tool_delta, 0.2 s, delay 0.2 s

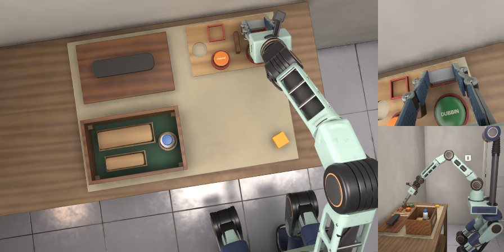R 200 1345 386, -10 81 58, 99 0 16, 50. Base. Camera 1406, 1 100 8, 100 -1 0

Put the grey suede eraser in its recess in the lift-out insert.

R493500508500500500491 B500500500
